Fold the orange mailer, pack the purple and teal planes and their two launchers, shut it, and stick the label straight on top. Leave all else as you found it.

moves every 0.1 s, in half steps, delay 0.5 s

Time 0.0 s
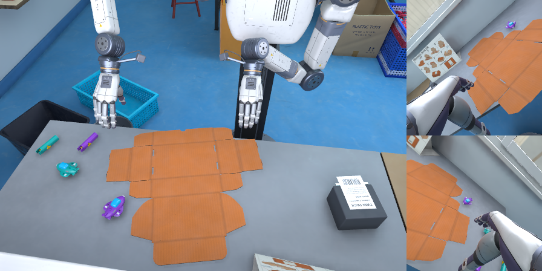C547 R424671437500600500485500401096t515488623i521606624m504606625r487607622l472604602e419564518 L533680445500600500515500599096t515512623i521394624m504394625r487393622l472396602e601678496

hold
R500494500 L500494500
R500480500e500480500 L500480500e500482500
R500462500e500462500 L500462500e500464500
R500448500e502448500 L500448500e498450500
R500444500e504442500 L500444500e494452498
R500448500e502446500 L500448500e496454498
R500456500e500456500 L500456500e500454500
R500470500e494470502 L500468500e510454503
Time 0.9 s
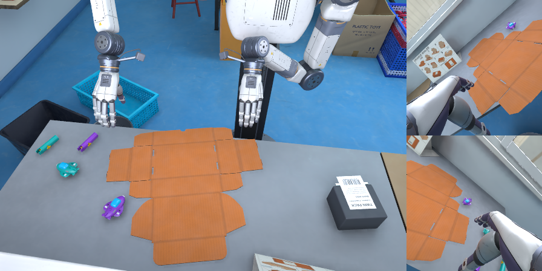C547 R424669437500600500485500401096t515488623i521606624m504606625r487607622l472604602e419562518 L533678445500600500515500599096t515512623i521394624m504394625r487393622l472396602e601677496

R500484500
hold
hold
hold
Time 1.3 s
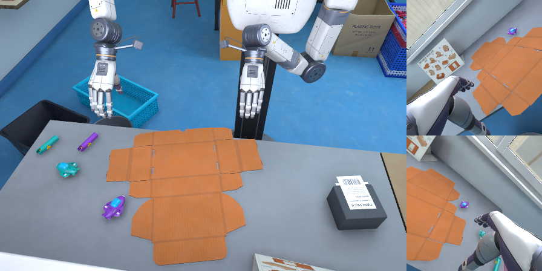C547 R424660437500600500485500401096t515488623i521606624m504606625r487607622l472604602e419552518 L533669445500600500515500599096t515512623i521394624m504394625r487393622l472396602e600668495

hold
hold
Le507500481
Le515500457
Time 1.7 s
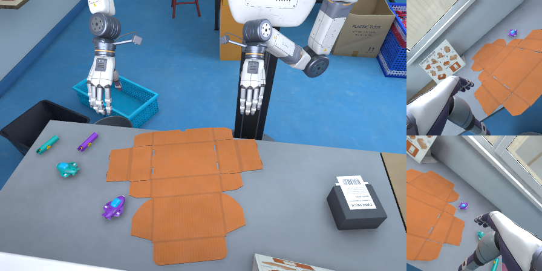C547 R424656437500600500485500401096t515488623i521606624m504606625r487607622l472604602e418548518 L533665445500600500515500599096t515512623i521394624m504394625r487393622l472396602e601662496

Le521500438
Le519498436
hold
hold
hold
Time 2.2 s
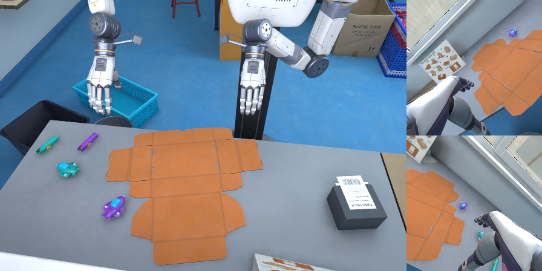C547 R424656437500600500485500401096t515488623i521606624m504606625r487607622l472604602e419548518 L533665445500600500515500599096t515512623i521394624m504394625r487393622l472396602e601662495

B500497500
B500487500
B500472500
B500457501
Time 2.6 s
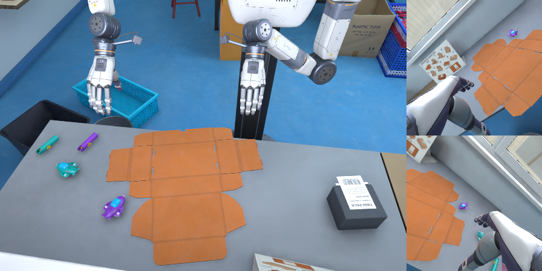C547 R424656437500600500485500401096t515488623i521606624m504606625r487607622l472604602e419548518 L533665445500600500515500599096t515512623i521394624m504394625r487393622l472396602e605662484

B500447501
B500446500
B500452500
B500463501
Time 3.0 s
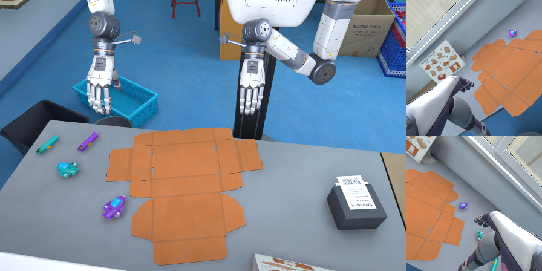C547 R423655437500600500485500401096t515488623i521606624m504606625r487607622l472604602e417548518 L532665446499600500515500599096t515512623i521394624m504394625r487393622l472396602e603662484

B500479501
hold
hold
hold
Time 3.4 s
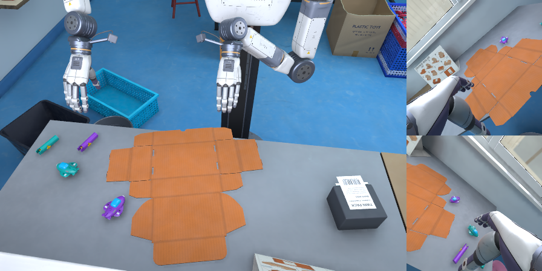C547 R402656440500600500485500401096t515488623i521606624m504606625r487607622l472604602e397548521 L510665449500600500515500599096t515512623i521394624m504394625r487393622l472396602e583662488

hold
hold
hold
hold
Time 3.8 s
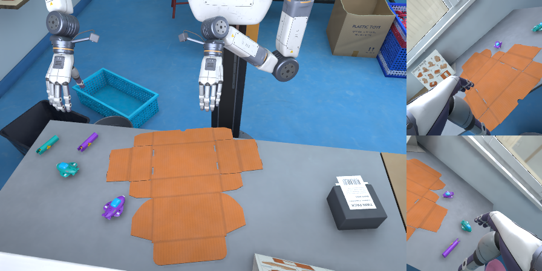C547 R391656442501600500485500401096t515488623i521606624m504606625r487607622l472604602e386548522 L500665450500600500515500599096t515512623i521394624m504394625r487393622l472396602e573662489

hold
hold
hold
hold
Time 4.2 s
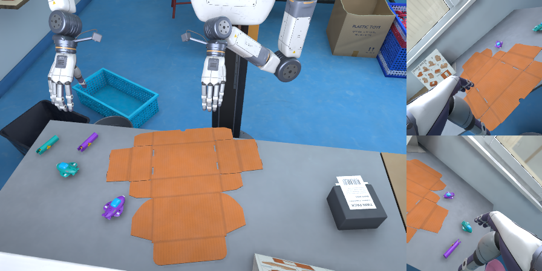C547 R393656442500600500485500401096t515488623i521606624m504606625r487607622l472604602e387548522 L501665450500600500515500599096t515512623i521394624m504394625r487393622l472396602e573662489

Lt505497501i500497499m500499500
Lt534476501i501487494m500492499r500497499
Lt557446489i503478488m500478495r499488496l498496497
Lt552421469i505469477m500465486r497476488l494493495
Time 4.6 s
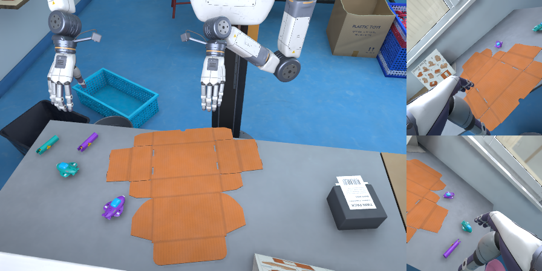C547 R392656442500600500485500401096t515488623i521606624m504606625r487607622l472604602e387548522 L501665450500600500515500599096t515512623i521394624m504394625r487393622l472396602e573662489

Lt514413454m500469484r496473484l491487489
Lt484435462m501481487r497481487l491485486
Lm501490491r498490492l494489489
Lt488490496i501499499m500496496
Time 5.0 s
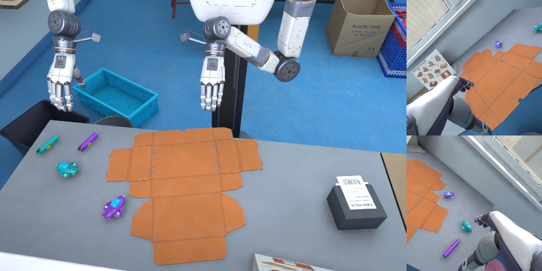C547 R392656442500600500485500401096t515488623i521606624m504606625r487607622l472604602e387548522 L501665450500600500515500599096t526506625i521390623m504391625r487393621l472396602e573662489

Lt494502505i502502501m500522514r500508506l498498498
Lt493511513i503512510m500580515r503554518l502521512
Lt485516515i503517512m501605476r506595492l510564507
Lt476517512i502516510m501577441r506586452l516578475
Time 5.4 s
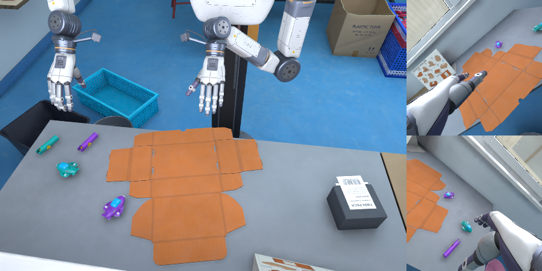C547 R392656442500600500485500401096t515488623i521606624m504606625r487607622l472604602e387548522 L501665450500600500515500599043t577418587i526363605m504356611r484366608l465388597e573662489

Li501511506r503544440l511553451
Lt485505501i500507503l508517461
Lt492506497m500500494l503500483
Lt500507497i500501499m500500498r500499496l501499495
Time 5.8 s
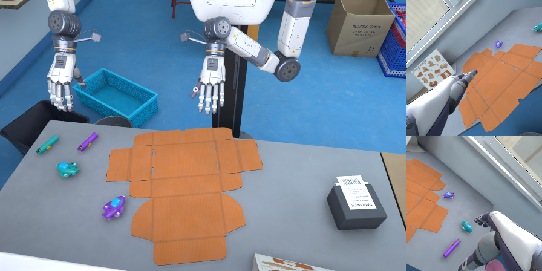C547 R392656442500600500485500401096t515488623i521606624m504606625r487607622l472604602e387548522 L501665450500600500515500599013t558404583i528368609m504383624r484378615l462386595e573662489

Rt505503501i500503499 Lt500501498i500498498l501500498
Rt534524502i501513494m500508499r500503499 Lt500502499i500497498l500499498
Rt557554489i503522488m500522494r499512496l498504497 Li501497497
Rt552579468i505531477m500535486r497525488l494507495
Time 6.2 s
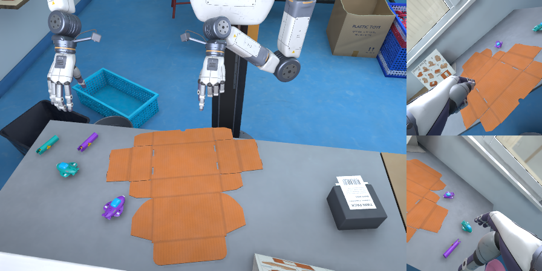C547 R392656442500600500485500401096t515488623i521606624m504606625r487607622l472604602e387548522 L501665450500600500515500599000t533414598i529389622m505460566r490463562l477464560e573662489

Rt514587454m500531484r496527484l491513489
Rt485565462m501521486r497519487l491515486 Li500498499
Rm501512489r498510492l494511489
Rt487509497i501501499m500505495r499504496
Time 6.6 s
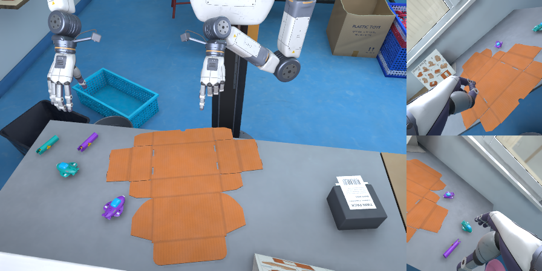C547 R392656442500600500485500401096t519490624i521608624m504607625r487607622l472604602e387548522 L501665450500600500515500599000t533420595i528394624m505460564r490462559l478463556e573662489

Rt495498505i502498501m500479515r500492506l498502498
Rt493489512i503488510m500420518r503450519l502479512
Rt486484515i503483512m501393479r506407497l510436507
Rt479483513i502484510m501420442r506412450l516422475
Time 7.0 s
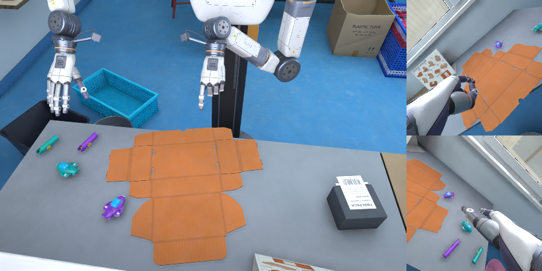C547 R392656442500600500485500401036t572591580i526637604m504647609r484637606l464614595e387548522 L501665450500600500515500599000t533422595i529391621m505460564r490462558l478462554e573662489

Rt483488506i501489506r504453441l511447451
Rt490493502r501491461l508483461
Rt496497499i500498500m500501493l503500483
Rt499497501i500500499r500500495l501501495
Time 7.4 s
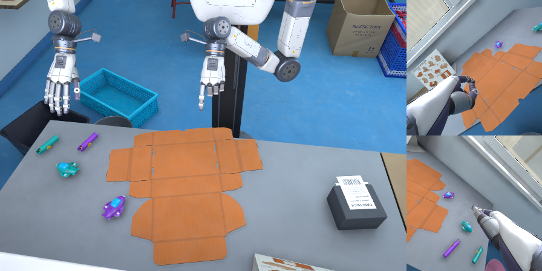C547 R392656442500600500485500401013t556597582i528632609m504619623r484624614l462614595e387548522 L501665450500600500515500599000t533422595i529390621m505460564r490462558l478462554e573662489

Rt500498501r500500498l501500498
Rr500501499l500500498e497510510
Rt499500500l500501499e495518518
Rl500501499e494526525
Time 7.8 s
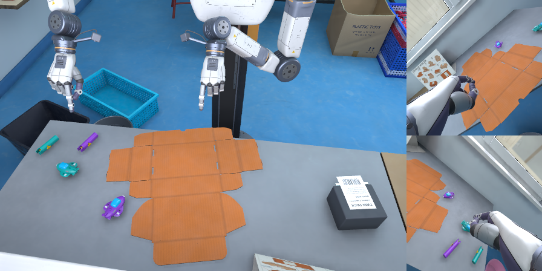C547 R392656442500600500485500401000t534581594i529611622m505540567r490537563l477536560e387548522 L501665450500600500515500599000t533422595i529390621m505460564r490462558l478462554e573662489

R507506491500498500500 L507506487500502500500
R533526461498492500500e480572500 L528522450498512500500
R559546431496486500500 L549540412498522500500
R574556414496482500500 L562548389498526500500
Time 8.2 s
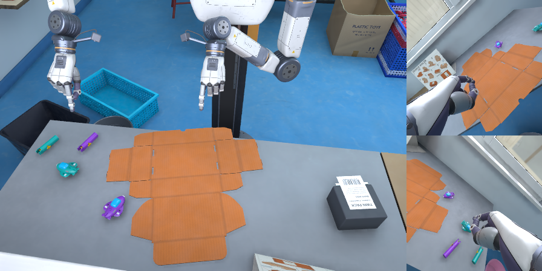C547 R392656442500600500485500401000t533578595i529607624m505540564r490537559l478537555e387549523 L501665450500600500515500599000t533422595i529390621m505460564r490462558l478462554e573662489

R572558414496482500500 L563548385498526502500
R570558416494482498500 L564548387496526502500
R572556416494482498500 L564548389496528502500e598464448
R574556414494482500500 L566548387496528502500
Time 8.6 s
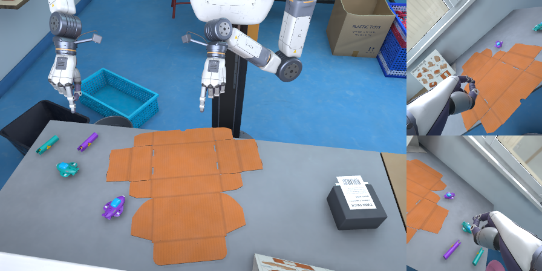C547 R394657439500600500487500401000t532578595i529607624m505540564r490538559l478538554e385556525 L503666447500600500518501598000t533422595i529390621m505460564r490462558l478462554e576662488

R578558412494482502500 L565550383498528502500
R576558414494482500500 L564552387498526502500
R574558416494482500500 L558556395496524502500
R570558418494482500500 L546566420496520502500
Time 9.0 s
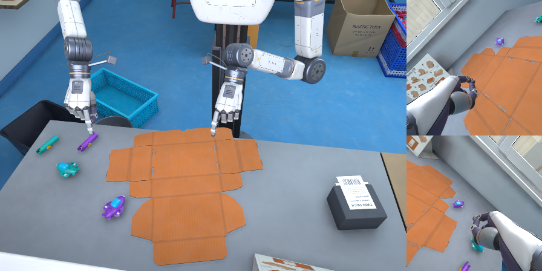C547 R408668423501600497499497400000t532578595i529607624m505540564r490538559l478538554e383593523 L514676426500600498534502594000t533422595i529390621m505460564r490462558l478462554e595658479

R566562425496482500500 L532572445498514502500
R554572440496486500500 L516570475
R535578459496492500500 L505554492
R517572481 L498532502
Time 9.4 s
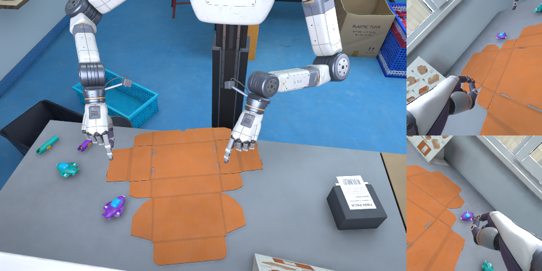C547 R423679406501600494511494401000t532578595i529607624m505540564r490538559l478538554e393620511 L527685404499600497551503586000t533422595i529390621m505460564r490462558l478462554e610650469

R504554496
R500530502
R500510502500500500500
R500500500
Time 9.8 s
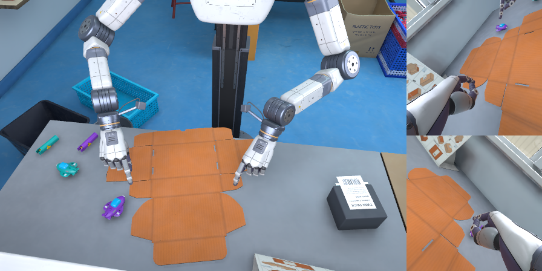C547 R434690393502600492521492403000t532578595i529607624m505540564r490538559l478538554e404632497 L533696392498600496559504580000t533422595i529390621m505460564r490462558l478462554e613647465

hold
hold
R498518500 L500518500
R496542502 L498542502498500502500
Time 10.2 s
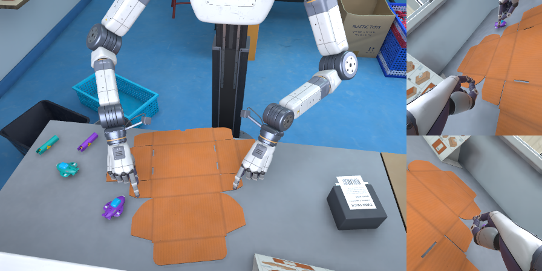C547 R437703389502600491524490403000t532578595i529607624m505540564r490538559l478538554e409636494 L533702392497600496559505580000t533422595i529390621m505460564r490462558l478462554e613648466

R498552502 L498552502
R498542500 L498542502
R500526500 L500526498
R500516500i500503498 L500516500
R498514502i500503498 L502510500
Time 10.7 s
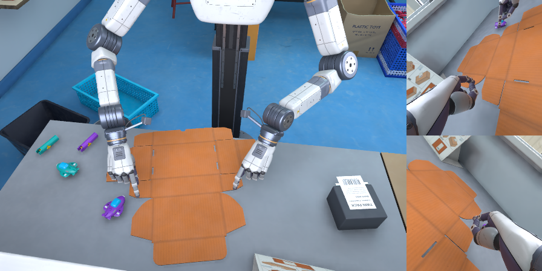C547 R437703389502600491524490403000t532578595i529607624m505540564r490538559l478538554e409636493 L533703392497600496559505580000t533422595i529390621m505460564r490462558l478462554e612648466

Ri500503498
Ri500503497 L500508498i500502501
Ri500504497
Ri500503496
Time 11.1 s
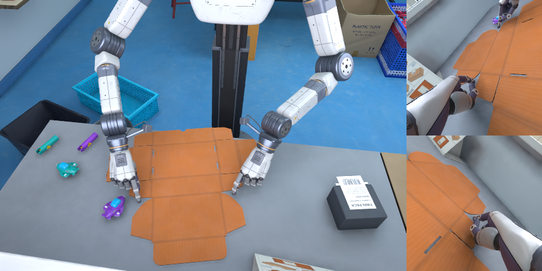C547 R437711389503600490524490403000t532578595i529607624m505540564r490538559l478538554e412638492 L533711392496600495559506580000t533422595i529390621m505460564r490462558l478462554e610650468

R504506500i500501497 L498506500
R512500503502498502500i500500498 L488504503i500502501
R521494506i500499499 L476502504
R523494508502498500500 L472502506
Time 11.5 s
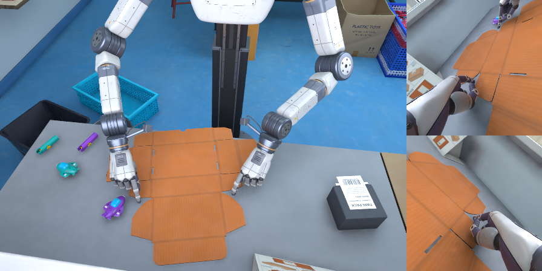C547 R437712389503599489524489404000t532578595i529609623m505540564r490538559l478538554e412639493 L533711392495600494559507580000t533422595i529389621m505460564r490462558l478462554e610650468

R521496510502498500500i500499501 L479502508
R521500514502496500500i500499503 L495502510
R524500524504496502500i500499502 L511504513i502501500
R531498536504494502500e489498519 L529504518
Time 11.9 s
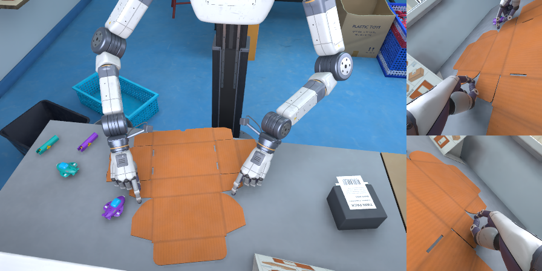C547 R438712390502599490524490404000t532578595i528611619m505540564r490538559l478538554e413639493 L532711392495600494559508580000t533422595i528390622m505460564r490462558l478462554e610650469

R538498547504492502500i501498501e488498525 L544502523502500498500
R544498555504488502500e490500531 L554502526
R551500558504490500500e497506534 L556502526i499504501
R553500560504494500500i501498501 L556502526
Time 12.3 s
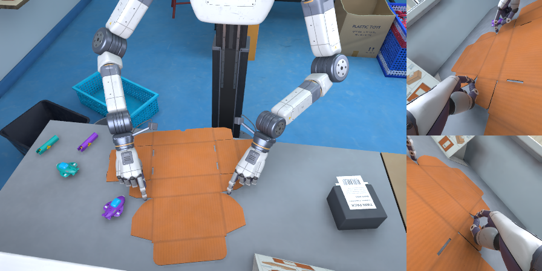C547 R442711392502600491526490404000t532578595i528610619m505540564r490538559l478538554e413640494 L529711393496600494559507580000t533422595i528390622m505460564r490462558l478462554e607651469

R553502558i501498501 L552502526
R548500554 L548502524i499504501
R544502549 L544504521i499504502
R537502539i501498501 L537504517i498504502
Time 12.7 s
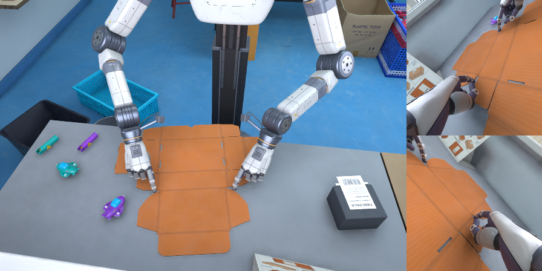C547 R448711399502600493530493405000t532578595i528610621m505540564r490538559l478538554e411640499 L534711396496600495559506580000t533422595i530389621m505460564r490462558l478462554e614650472

R530502528 L529502514i498503502
R517502515 L517502509
Ri501498501
hold
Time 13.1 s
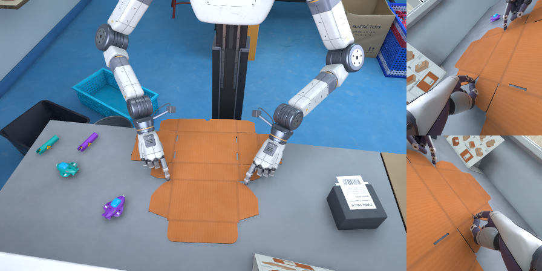C547 R459711411502600495533494406000t532578595i528610621m505540564r490538559l478538554e412642507 L545711402496600495559506580000t533422595i530390621m505460564r490462558l478462554e622647477

hold
R496504502 L498504494
R492504507 L491504491
R490504507 L489504489
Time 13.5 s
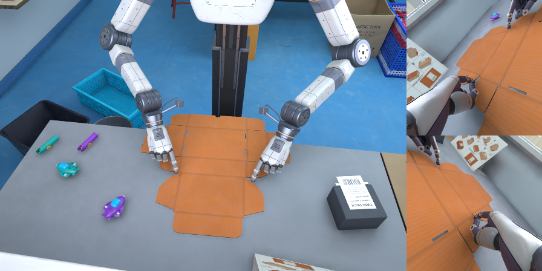C547 R464710417502600495533494406000t532578595i528610621m505540564r490538559l478538554e414644512 L551711405496600495559507580000t533422595i529390621m505460564r490462558l478462554e627644480

R492502505 L491506493i500502500
L496506494i500501500
Li500499499
hold
Ri499497501 Li501496499
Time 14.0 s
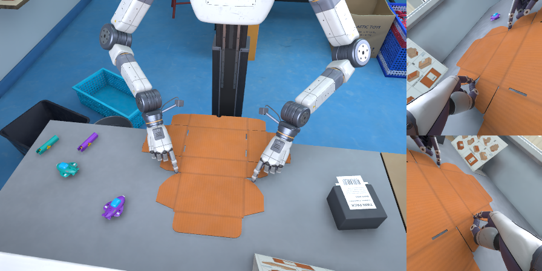C547 R464711418502600495533494406000t532578595i529611621m505540564r490538559l478538554e414644512 L550711404496600494559507580000t533422595i528392622m505460564r490462558l478462554e626644479

Li501495499
R484502495496490498500i499496501 L497488510i501495499
R457498487487472493500 L490456529502498498500e515492509
R444496482483466489500i499497501 L485444541
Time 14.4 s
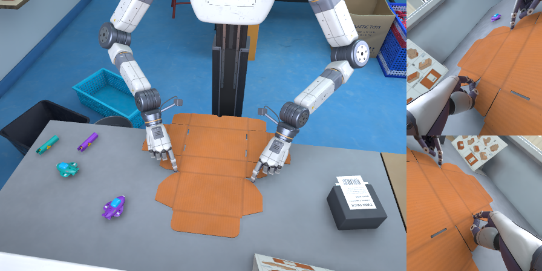C547 R463711419502600495533494406000t532578595i530611621m505540564r490538559l478538554e413644513 L549710403496600494559507580000t533422595i528396623m505460564r490462558l478462554e626645478

R455496485485474491500i499500501 L485460541
R477498490489482493500i500502500 L489486537502498500500
R493500492493484492500i500502499 L491498535
R491502493494486494500 L490500533500498500500
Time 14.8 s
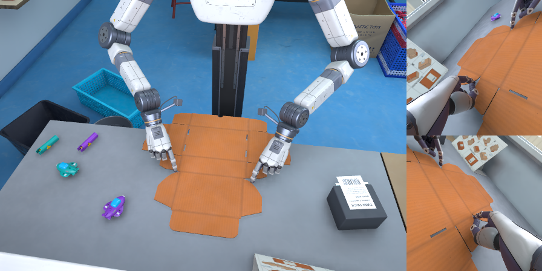C547 R463711419503600494535493407000t532578595i529610621m505540564r490538559l478538554e412643513 L549710404496600495559507580000t533422595i529391622m505460564r490462558l478462554e626645479

R486506495496490496500e484468469 L488500533500498500500
R482506495496490496500e495488488 L488500533
R485504493496486494500 L489500537
R489506489491480491500 L486500549500498500500
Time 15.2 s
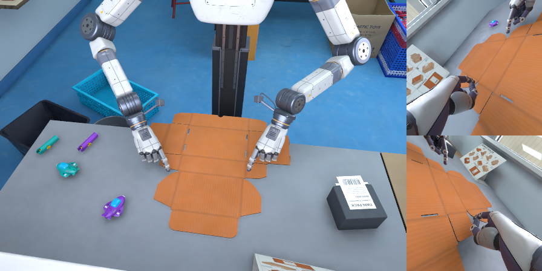C547 R455710416509599486550484415000t532578595i528608622m505540564r490538559l478538554e401631507 L547703410497600495559506581000t533422595i529390621m505460564r490462558l478462554e628644482

R489506487489474487500 L483500562
R485508487487472487500 L479500570500496500500
R477510484485466485500 L474500584500496500500
R472514480483460483500 L468502601500496500500
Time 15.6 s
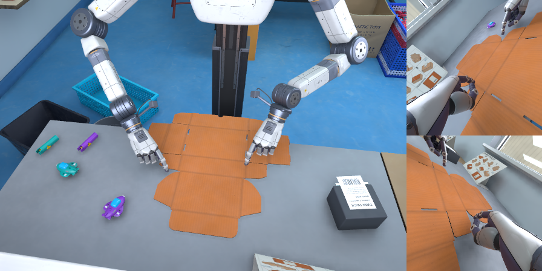C547 R452711414514598484557478421000t532578595i528609621m505540564r490538559l478538554e397625501 L544702417497600495557506582000t533422595i529390621m505460564r490462558l478462554e628645487

R472516478480456479500 L465502613500496500500i500501500
R474516478481456481500 L464500611500494500500
R481510483485466485500 L466500611e475498590
L467502615502494500500e473492592
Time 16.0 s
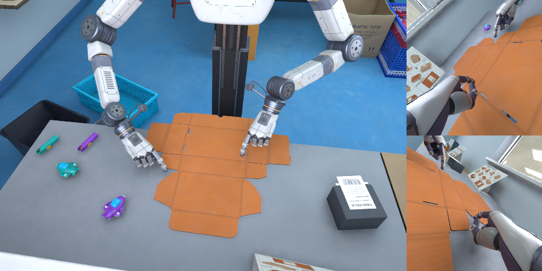C547 R450712412524595481566469432000t532578595i528610621m505540564r490538559l478538554e404634504 L541702428497600495556506583000t533422595i529390621m505460564r490462558l478462554e627647495

L465500617500494500500e471486596
R500500502502498502500 L463500619500494500500e467478599
L471516592
L486542547
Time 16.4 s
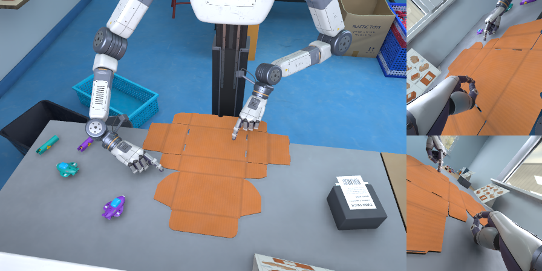C547 R446715408541588478577453456000t532578595i528610621m505540564r490538559l478538554e414641494 L535702448497600495553506584000t533422595i529391621m505460564r490462558l478462554e622649512

L497554510
L502548500
R516502499 L500536500
R538504497 L500530500
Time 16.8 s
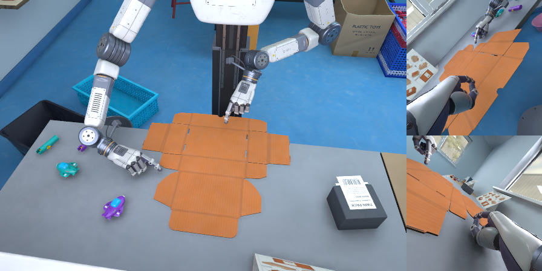C547 R445715407546586479578449464000t532578595i528610621m505540564r490538559l478538554e417641487 L528702471497600495550506587000t533422595i529391621m505460564r490462558l478462554e617646531

R556506496 L500522500
R562506495
R562500495500498500500
R556488494500494500500
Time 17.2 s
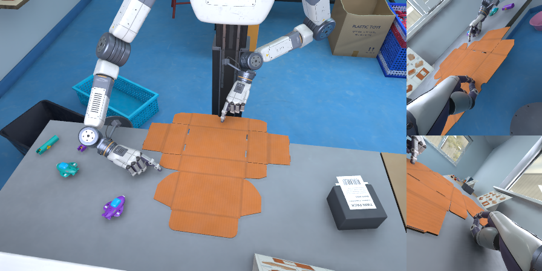C547 R445715407546587479579450464000t532578595i528610621m505540564r490538559l478538554e417641487 L526711477497600495549506587000t533422595i529390621m505460564r490462558l478462554e614645535

R540486495498494500500 L496486494498500500500
L487464485496500502500
L471456468492500505500
L458470449488500507500
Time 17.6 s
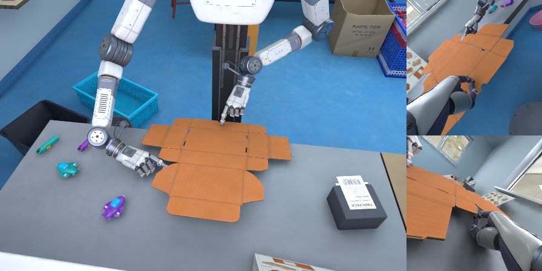C547 R453716406545587479579450464000t532578595i528610621m505540564r490538559l478538554e419643489 L526715477497600495549506587000t533422595i529390621m505460564r490462558l478462554e613646535

Ri501501500 L451486434485500507500e461532467
L450492428485500509500e459534461
R500500500 L455502431485500509500e461530463
L459518435486500507500
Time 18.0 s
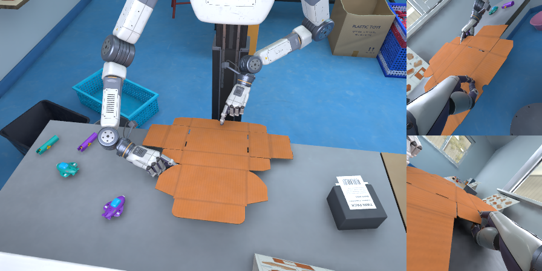C547 R462714405546587480580450467000t532578595i528609621m505540564r490538559l478538554e421644489 L525712476496600494549507587000t533422595i529390621m505460564r490462558l478462554e613646535

L472526452490500505500
L486526473
R500498500i499501499 L497524490
R500496498 L500524496
